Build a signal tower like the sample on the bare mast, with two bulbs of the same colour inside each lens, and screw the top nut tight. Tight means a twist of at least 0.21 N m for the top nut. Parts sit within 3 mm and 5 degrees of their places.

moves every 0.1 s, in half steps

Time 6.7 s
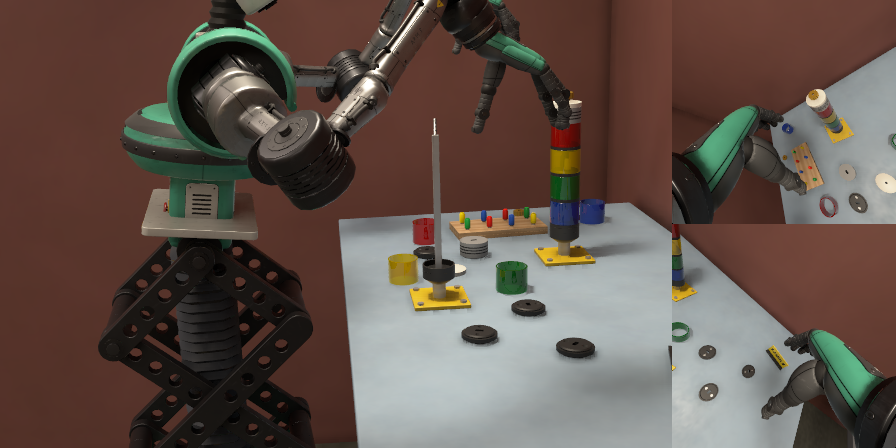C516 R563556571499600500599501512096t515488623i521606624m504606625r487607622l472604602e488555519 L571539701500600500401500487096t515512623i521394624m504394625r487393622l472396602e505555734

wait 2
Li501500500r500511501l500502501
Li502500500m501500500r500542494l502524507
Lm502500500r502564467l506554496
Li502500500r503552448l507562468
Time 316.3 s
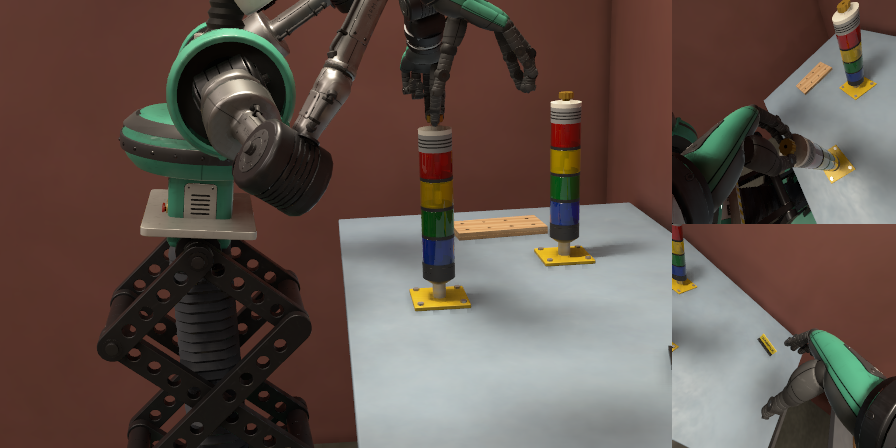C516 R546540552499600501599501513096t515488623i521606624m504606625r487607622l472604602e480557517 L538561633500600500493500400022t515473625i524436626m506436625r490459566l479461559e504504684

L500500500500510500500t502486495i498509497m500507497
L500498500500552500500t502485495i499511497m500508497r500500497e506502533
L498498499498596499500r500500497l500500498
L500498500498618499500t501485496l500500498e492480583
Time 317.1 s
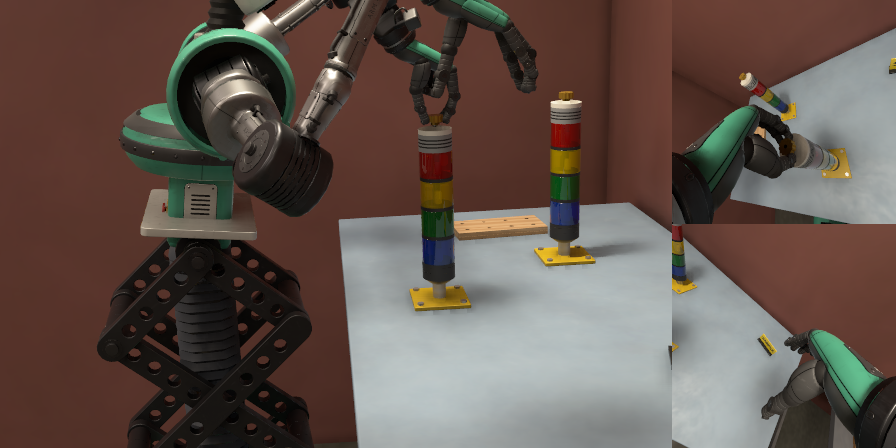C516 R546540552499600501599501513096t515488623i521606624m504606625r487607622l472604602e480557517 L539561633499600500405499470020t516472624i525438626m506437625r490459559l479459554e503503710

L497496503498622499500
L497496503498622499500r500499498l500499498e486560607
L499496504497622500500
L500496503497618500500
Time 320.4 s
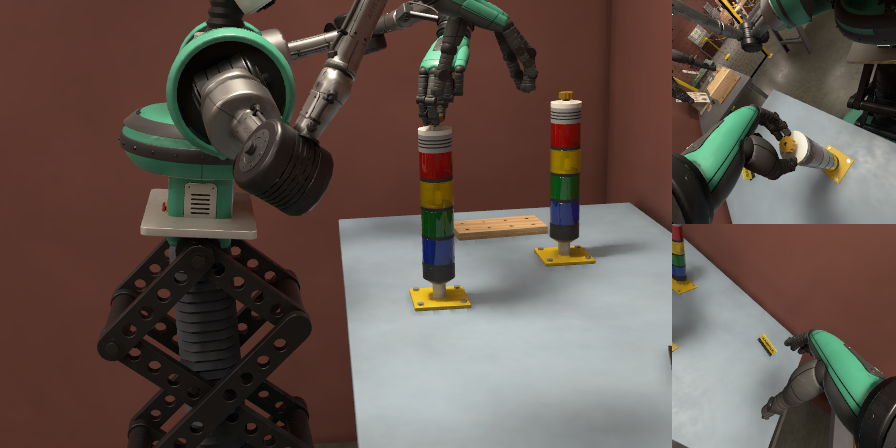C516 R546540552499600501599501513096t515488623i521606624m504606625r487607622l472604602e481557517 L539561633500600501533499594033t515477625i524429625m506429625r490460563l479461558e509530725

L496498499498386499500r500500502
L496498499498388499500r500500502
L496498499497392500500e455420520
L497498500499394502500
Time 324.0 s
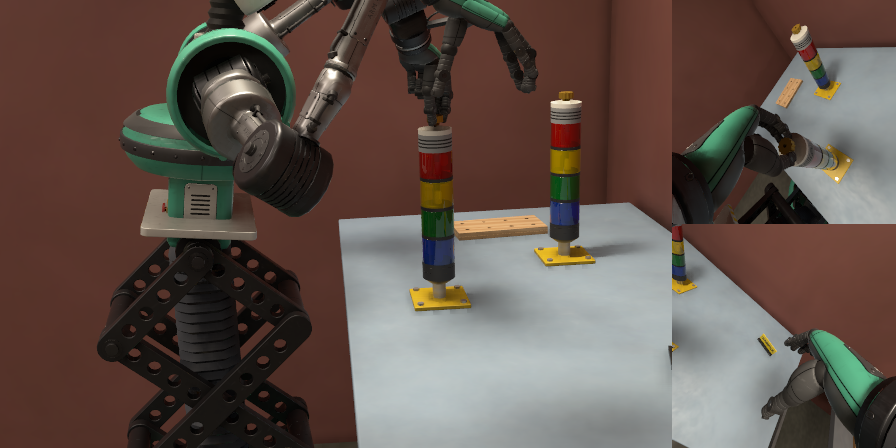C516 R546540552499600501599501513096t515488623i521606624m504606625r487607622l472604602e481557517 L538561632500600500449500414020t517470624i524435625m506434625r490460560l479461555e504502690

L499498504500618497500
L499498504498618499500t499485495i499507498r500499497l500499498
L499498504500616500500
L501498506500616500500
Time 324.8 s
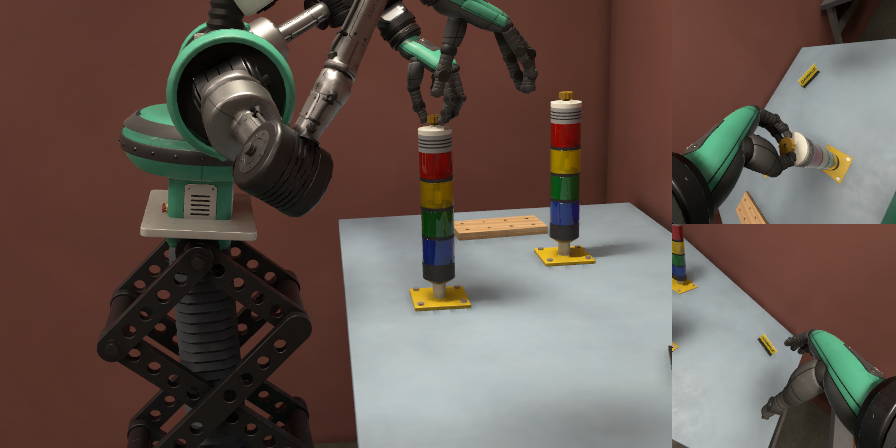C516 R546540552499600501599501513096t515488623i521606624m504606625r487607622l472604602e481557517 L538561633500600501418499557020t516470624i524435625m506435625r490458557l478459552e501514729

L503498503497614500500e500568544
L503498503497612500500
L503498503497614500500
L504500501497616500500
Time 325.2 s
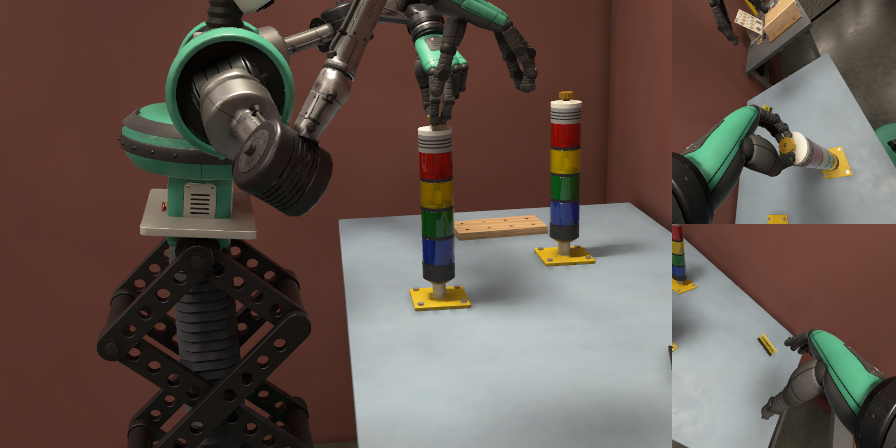C516 R546540552499600501599501513096t515488623i521606624m504606625r487607622l472604602e481557517 L538561633500600501483499599020t515469624i524434626m506434625r490458556l478458551e504527733

L504498498497616500500
L504498498499616502500e543536422
L503500497499618502500
L503500497499618502500e536498392
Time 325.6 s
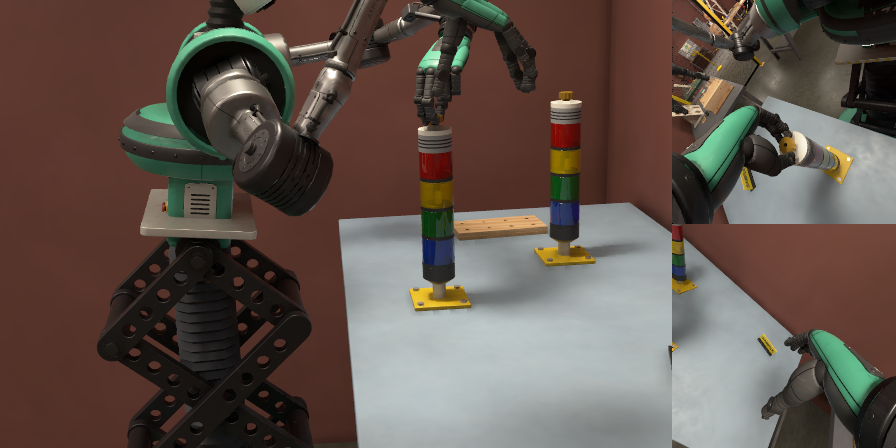C516 R546540552499600501599501513096t515488623i521606624m504606625r487607622l472604602e481557517 L539561633501600500560500580020t515469624i524434626m506434625r490458556l478458551e512536719

L501500498499618502500
L500498497500610500500e515468396
L500498497502572501500t500487496i498510497m500507497r500499500
L498498499502530501500
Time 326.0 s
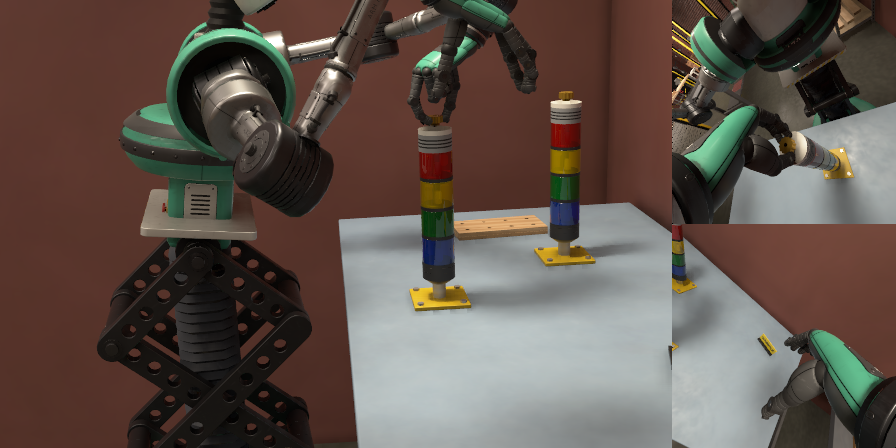C516 R546540552499600501599501513096t515488623i521606624m504606625r487607622l472604602e481557517 L539561633500600499595500530020t515469624i524434626m507434625r490457556l478458551e515532701

hold
hold
Lt499491497i499506498m500504498
hold
L500498500
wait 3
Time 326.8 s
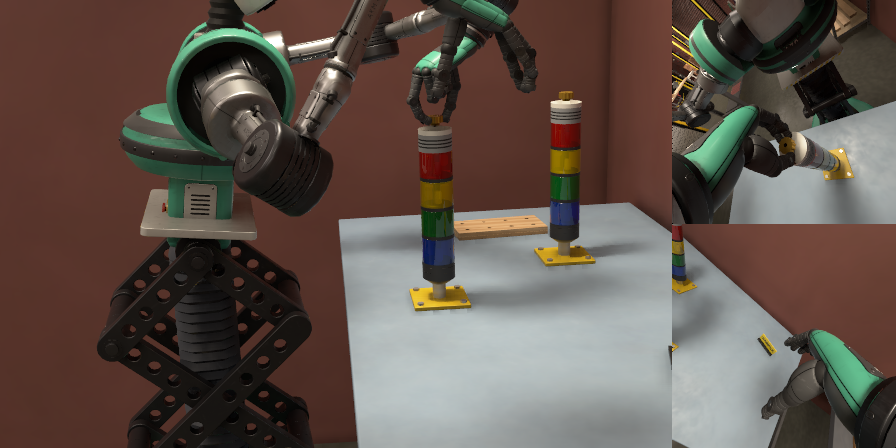C516 R546540552499600501599501513096t515488623i521606624m504606625r487607622l472604602e481557517 L539561633500600500596500529022t515471624i525434626m507434625r490457556l478458551e515532700

Lt500493498i499505499m500503499
Lt500498500i500502500m500501500
Lt500501500i500499500m500499500
Lt500501500i500499500m500499500
Lt500502500i500498500m500498500
Lt500502500i500498500m500497500
Lt500503500i500497500m500497500
L500500500501494498500t500504500r500501502l500501501
L500500500501456498500i499499500r500503503l501502503e494498546
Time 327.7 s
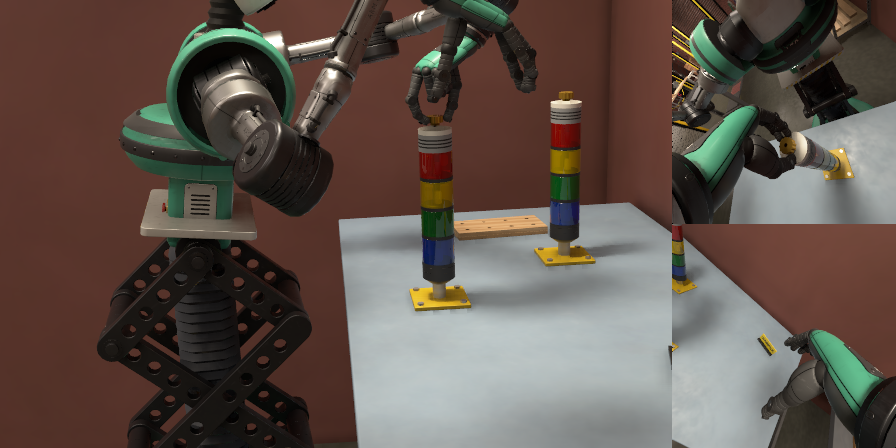C516 R546540552499600501599501513096t515488623i521606624m504606625r487607622l472604602e481557517 L539561632500600500595500530029t515474624i525430626m507430625r490457556l478458551e515532700

L499500502500412500500r500502506l501502506
L499500504499386502500t500501500r500500504l501501504e476492612
L498500506499380502500t500501500r500500503
L499498504500380500500r500500502l500500502
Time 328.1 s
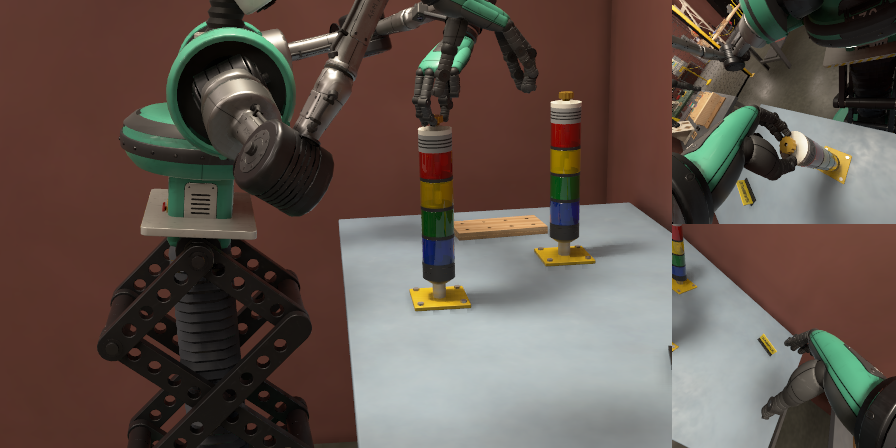C516 R546540552499600501599501513096t515488623i521606624m504606625r487607622l472604602e481557517 L539561633500600501554499584032t515476624i524430625m507429625r490459562l479460556e511530719

L496498502499382502500r500500502e451462589
L497498500497384500500r500500502
L497496500498386499500r500500502l500500502
L497498500498390499500r500500502e454420522
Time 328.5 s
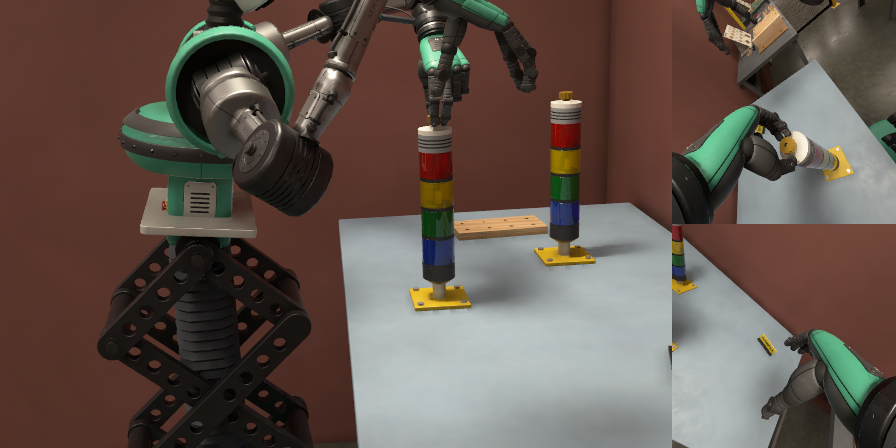C516 R546540552499600501599501513096t515488623i521606624m504606625r487607622l472604602e481557518 L539561633500600501476499597032t515477624i524430625m507429625r490459564l478460558e502521733

L497496500498394499500
L497498500500396500500r500501501l501501501e466410472
L498498499500394500500
L498500499500390500500e482416427
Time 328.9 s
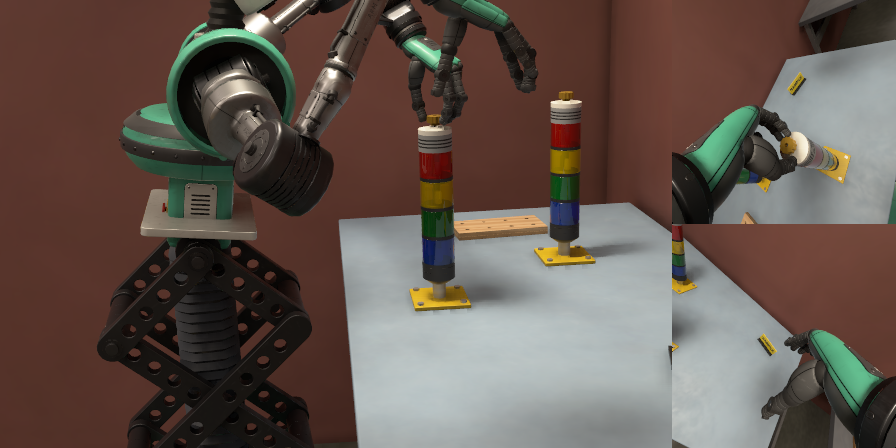C516 R546540552499600501599501513096t515488623i521606624m504606625r487607622l472604602e481557517 L538561633499600500417499556032t515477624i524430625m507429625r490460566l479461560e495503729

L500500497501386498500
L500498497503382500500e494436387
L500500497503382500500
L501500498503382500500e501472378
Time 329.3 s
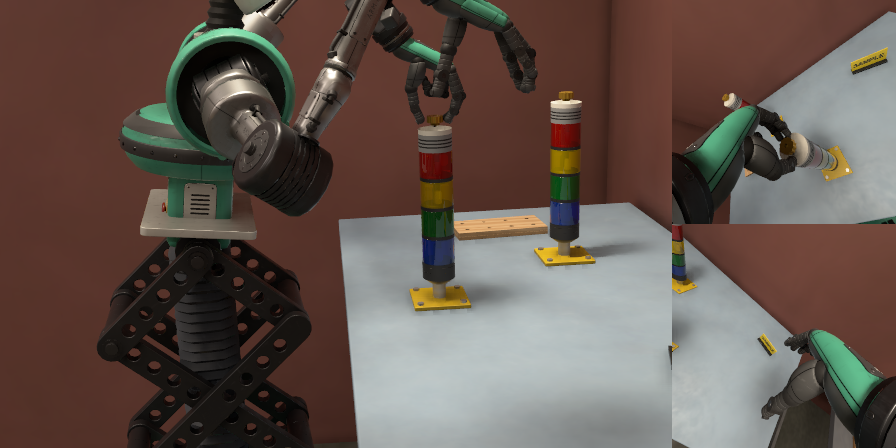C516 R546540552499600501599501513096t515488623i521606624m504606625r487607622l472604602e481557517 L538561633500600499402499479032t515477624i524430625m507429625r490460566l479461560e494491709

L501500498503380500500
L500500497502380501500e537534404
L498500496502380501500e564578431
L500502500503382503500e563590441
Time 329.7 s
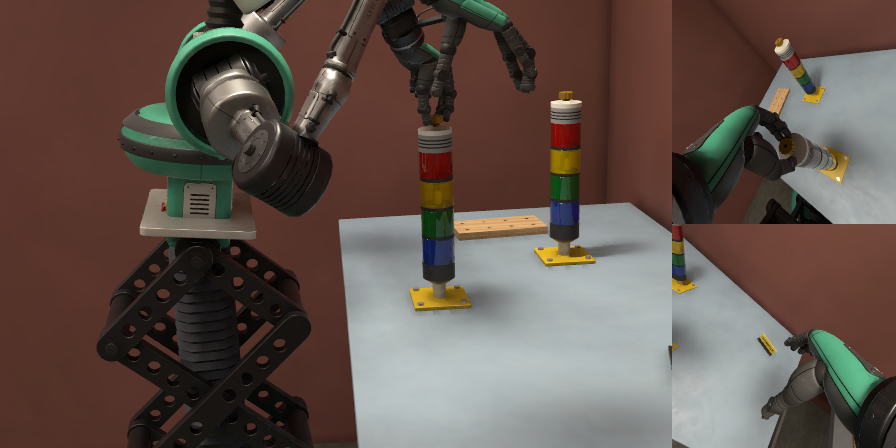C516 R546540552499600501599501513096t515488623i521606624m504606625r487607622l472604602e481557517 L538561632501600498450499413032t515477624i524430625m507429625r490460566l479461560e500496690

L502502501503382503500e527552435
L500500500503402503500e495512442
L497496497502446501500
hold
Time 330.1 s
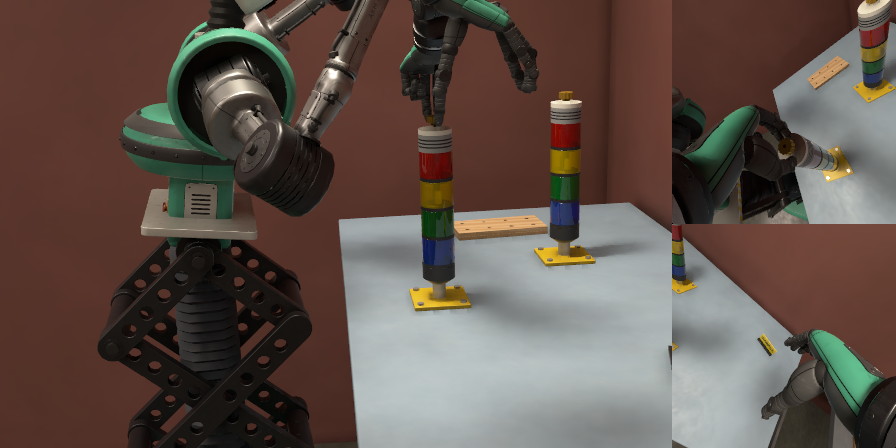C516 R546540552499600501599501513096t515488623i521606624m504606625r487607622l472604602e481557517 L539561632500600500512500401032t515477624i524430625m507429625r490460566l479461560e503503680

L499500502499498502500
hold
L502500501500500500500
hold
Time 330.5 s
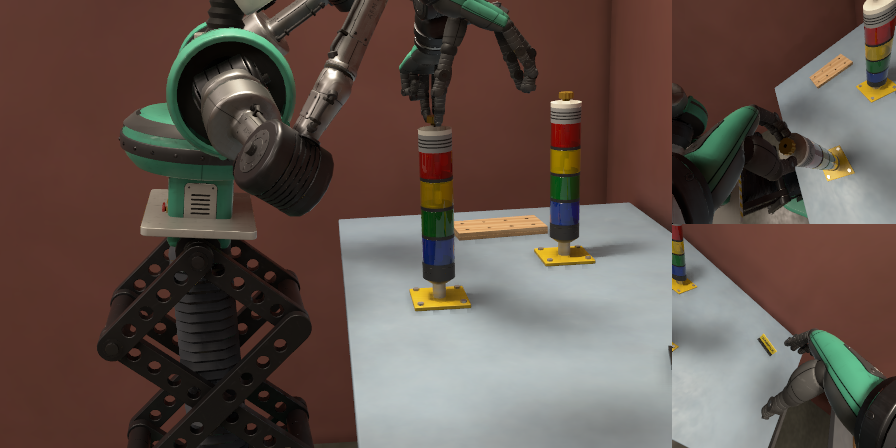C516 R546540552499600501599501513096t515488623i521606624m504606625r487607622l472604602e481557517 L539561632500600500513500401032t515477624i524430625m507429625r490460566l479461560e503503680

hold
hold
Lt500498500i500503500m500502500
Lt500493500i500508500m500507500
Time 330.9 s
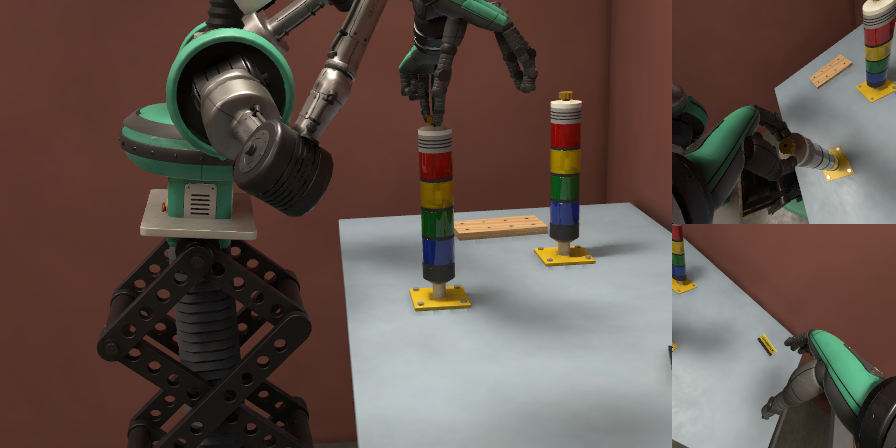C516 R546540552499600501599501513096t515488623i521606624m504606625r487607622l472604602e481557517 L538561632500600500513500401031t515477624i524430625m507430625r490460566l479461560e503503680

Lt500494500i500506500m500506500
Lt500495499i500502499m500502499r500500499l500500499
Lt501492498i499503498m499503498r500500497l500500498
Lt501487496i499506498m499505498l501500497
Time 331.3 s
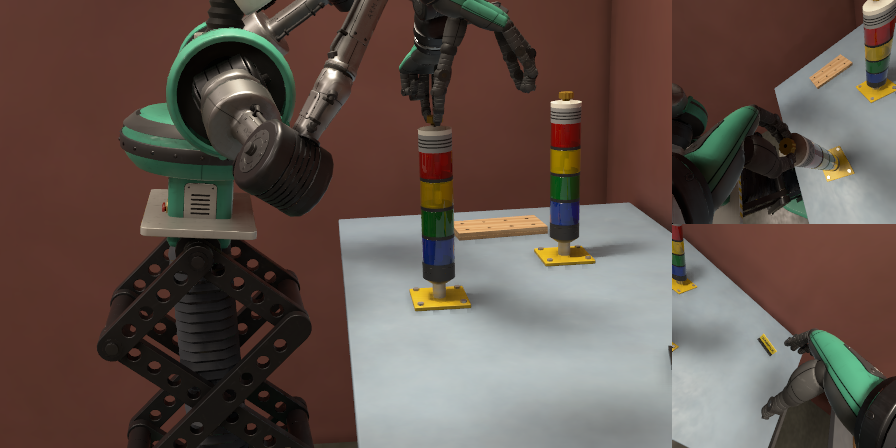C516 R546540552499600501599501513096t515488623i521606624m504606625r487607622l472604602e481557517 L538561632500600500513500401022t515471624i524434625m506434625r490460565l479461559e503503680

L498498499500504500500r500500497
L499500502500542500500t501488496i499508498m500506498r500500497l501499497e510506526
L499500502498586499500t501488497m500507498r500500497e513504554
L497500503498612499500r500500497l500500498
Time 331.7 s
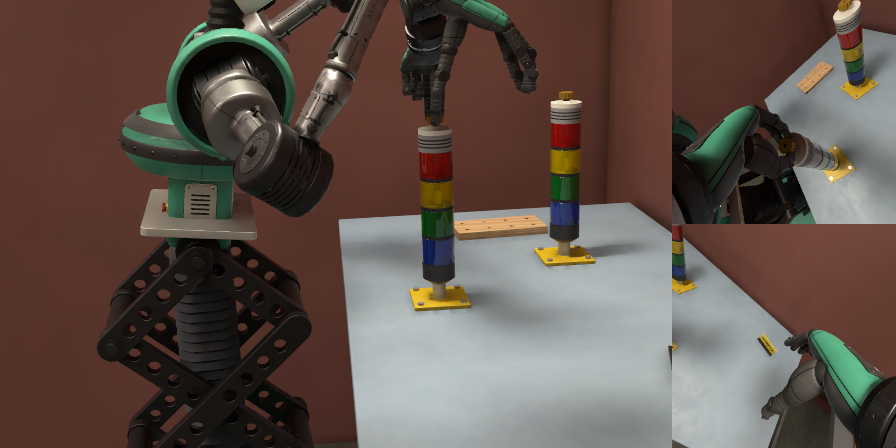C516 R546540552499600501599501513096t515488623i521606624m504606625r487607622l472604602e481557517 L538561632500600500485500401020t515470623i524435625m506435624r490460561l479460555e504503685

L497498503498616499500m500506498r500500497l500500498e491476578
L500498503500616500500e485474586
L500500503500618500500t500486496r500499498l500499498
L500498503498618499500
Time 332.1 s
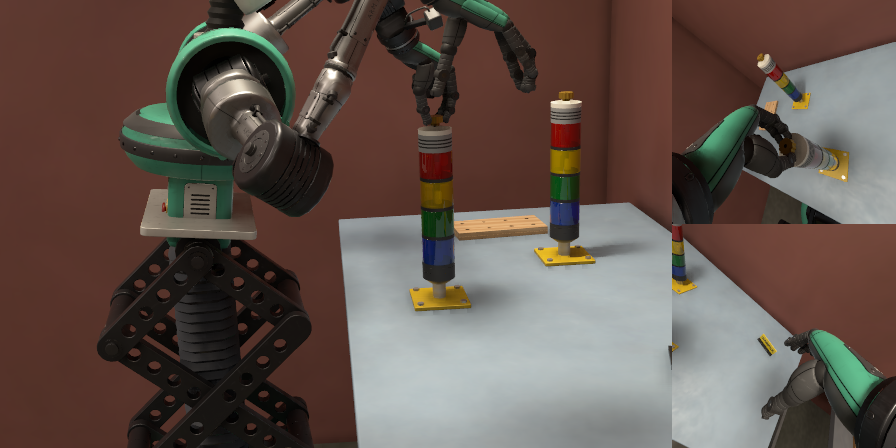C516 R546540552499600501599501513096t515488623i521606624m504606625r487607622l472604602e481557517 L538561633500600500417500444020t516471624i524435625m506436624r490460558l479460553e502500702

L499498504498618499500
L499498504498618499500t499487496r500499499l500499499
L500498503498618499500
L502498504498616499500e489564594
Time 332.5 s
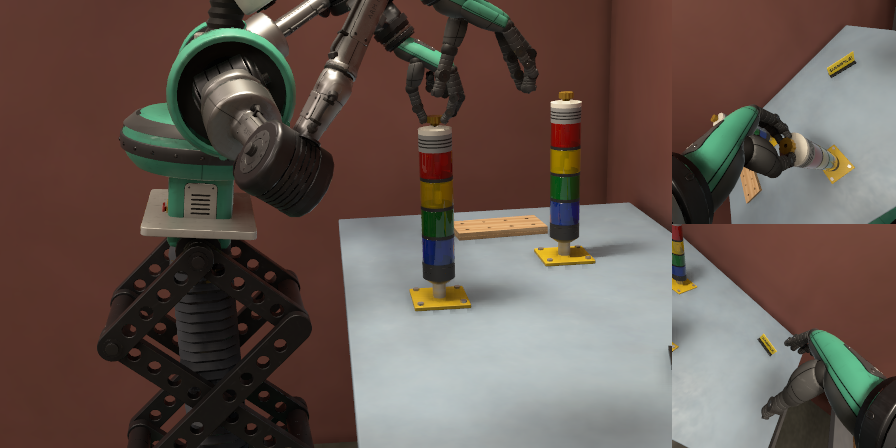C516 R546540552499600501599501513096t515488623i521606624m504606625r487607622l472604602e481557517 L538561633500600501403500524020t515470624i524435625m506435624r490459557l478459552e501509724

L502498504497616500500r499499499l500499499
L502498504497614500500
L503498503497610500500
L504498501499610502500r500498499e528588497
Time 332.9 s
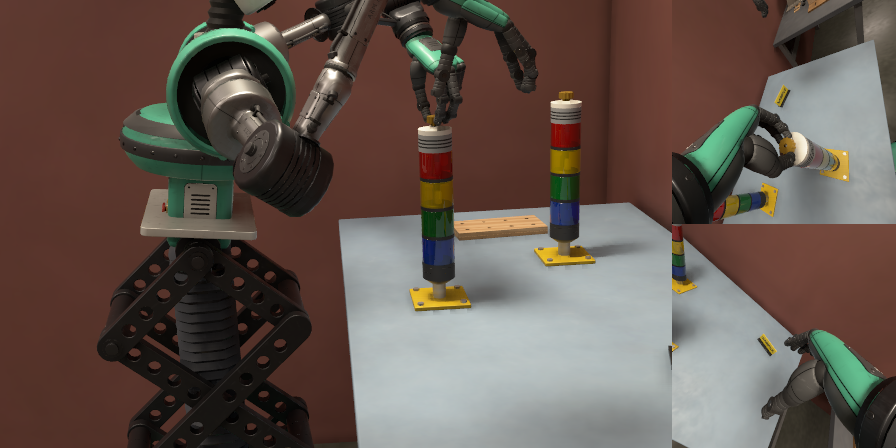C516 R546540552499600501599501513096t515488623i521606624m504606625r487607622l472604602e481557517 L538561633501600501449500586020t515470624i524435625m506435625r490458556l478458551e502523735

L504500501499612502500
L504500501497616503500
L503500500499618502500
L504500498499620502500e543522406
